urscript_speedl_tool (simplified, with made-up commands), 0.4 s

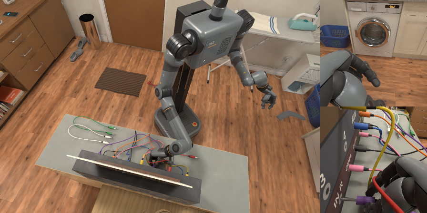R 15 1033 239, -14 88 -44, -87 10 48, 2, tips 17 33 123, 24 58 125, 6 45 64, -13 42 58. L 727 909 579, -1 83 -56, -97 -14 -19, 12, tips 17 -27 123, 25 -66 125, 6 -44 75, -13 -40 67. Base. Camera 1076, 4 85 52, 100 -5 0

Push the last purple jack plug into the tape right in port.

right: speedl(in_tool([0.007, -0.003, 0.006, 0.00, 0.00, 0.00]), a=5)
right: rq_move(255)
right: set_thumb([0.000, 0.000, 0.000])
right: set_index([0.000, 0.000, 0.000])
right: set_middle([0.000, 0.000, 0.000])
right: set_ring([0.000, 0.000, 0.000])
left: speedl(in_tool([0.000, 0.000, 0.000, 0.00, 0.00, 0.00]), a=5)
left: rq_move(223)
left: set_thumb([0.000, 0.000, 0.000])
left: set_index([0.000, 0.000, 0.000])
left: set_middle([0.000, 0.000, 0.000])
left: set_ring([0.000, 0.000, 0.000])
set_base([0.000, 0.000, 0.000])
